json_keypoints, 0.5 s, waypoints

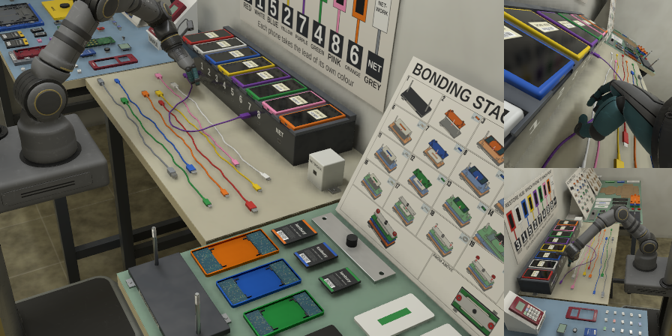R 508 117 36, 31 0 -95, -8 -100 -3, 11, tips 15 23 91, 15 56 91, 5 36 62. Base. Camera -147 -1418 802, 41 74 -54, 88 -47 2
{"arm": {"points": [471.2, 117.5, 150.7, 509.1, 132.7, 36.8, 506.6, 102.1, 36.0], "thumb": [14.6, 22.8, 90.6], "index": [14.7, 55.9, 91.5], "middle": [5.0, 36.4, 62.3]}, "base": [0.0, 0.0, 0.000]}

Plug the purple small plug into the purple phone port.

{"arm": {"points": [472.3, 224.0, 139.6, 514.6, 233.3, 26.7, 510.4, 202.9, 26.7], "thumb": [14.4, 22.3, 90.8], "index": [14.8, 56.0, 91.3], "middle": [4.7, 36.3, 61.7]}, "base": [-0.1, 0.2, 0.000]}
